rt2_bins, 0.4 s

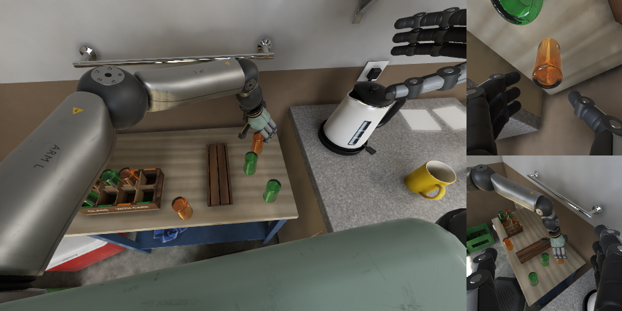R 353 -328 544, 57 69 -44, 79 -61 6, 126, tips 0 -75 145, 23 74 147, 0 74 147, -23 74 147. L 588 -213 143, 19 -30 -93, 78 62 -4, 65, tips 0 42 145, 23 -40 147, 0 -41 147, -23 -40 147. Base. Camera 123 -18 706, 54 -10 -83, -19 -98 0

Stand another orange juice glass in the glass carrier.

0 128 128 128 128 128 128 0 128 128 128 128 128 128 128 128 128 128 128 128 128 127 127 128 127 128 124 128 128 128 128 128 128 128 128 128 128 128 128 128 128 128
